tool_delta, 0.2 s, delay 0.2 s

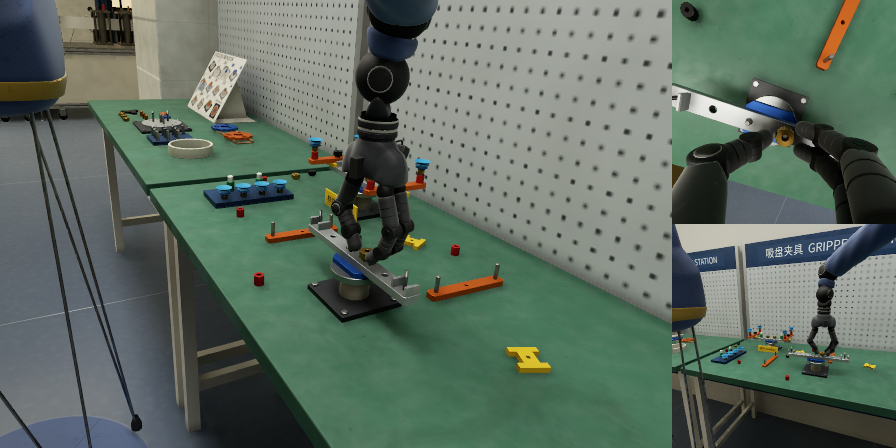R 72 334 733, 1 100 0, 72 0 -69, 27, tips 0 -26 177, 15 24 178, -15 24 178. Base. Camera 446, 2 38 92, 100 -6 0

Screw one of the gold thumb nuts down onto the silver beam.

R500500504499500459499t500500500m500500500 B500500500
